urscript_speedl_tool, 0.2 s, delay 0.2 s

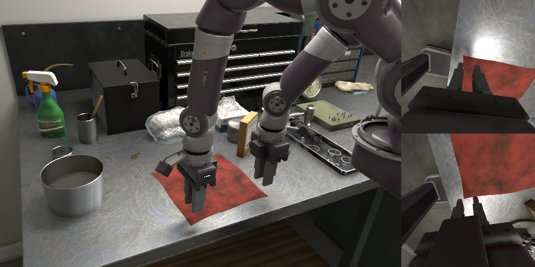R 188 525 736, -1 100 0, -50 0 87, 24. L 7 529 631, -1 100 0, -50 -1 87, 24. Camera 1483, 2 48 88, 100 -4 0

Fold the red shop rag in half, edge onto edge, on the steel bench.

speedl(in_tool([0.000, 0.011, 0.087, 0.00, 0.00, -0.07]), a=5) # right
rq_move(189) # right
speedl(in_tool([0.008, 0.007, 0.082, 0.00, 0.00, -0.04]), a=5) # left
rq_move(189) # left
